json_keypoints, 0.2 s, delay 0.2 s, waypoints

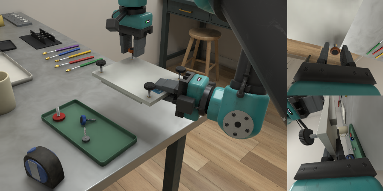R 570 -48 105, 92 40 1, 1 -1 -100, 10. L 731 -83 142, 0 -1 -100, 97 26 0, 34. Camera 195 315 405, 65 -54 -53, -62 -78 3
{"right": {"points": [460.2, -96.2, 104.0, 569.9, -48.0, 120.0, 570.3, -48.2, 90.0]}, "left": {"points": [731.1, -82.7, 262.2, 756.6, -76.4, 142.1, 704.9, -90.4, 142.3]}}

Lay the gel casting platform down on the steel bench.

{"right": {"points": [460.3, -96.2, 104.6, 570.0, -48.1, 116.2, 570.4, -48.2, 96.2]}, "left": {"points": [731.2, -82.7, 261.9, 756.9, -88.4, 141.8, 704.3, -77.9, 142.0]}}
